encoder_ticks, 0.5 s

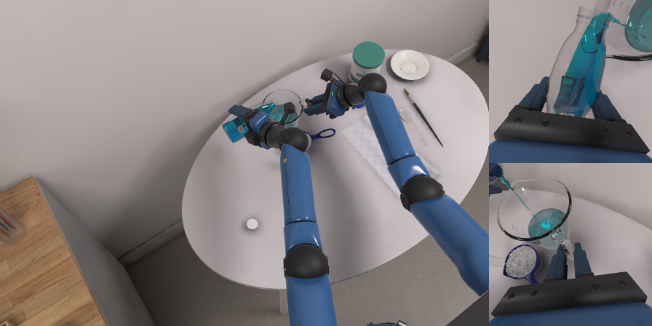R joints 16 50 50 38 -76 120, 795 -286 818, 53 47 -71, 67 -74 1, 18. L joints -30 62 31 -47 -54 148, 834 -70 887, 84 20 -51, -50 -11 -86, 76. Torso joints 495. Camera 165 261 2114, 40 -20 -89, -54 -84 -6
2234,2621,2615,2483,1183,3412,18,1705,2752,2404,1508,1439,3735,76,495

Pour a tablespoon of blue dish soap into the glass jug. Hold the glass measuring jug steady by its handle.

2234,2624,2610,2484,1182,3413,13,1705,2753,2405,1509,1438,3734,66,495
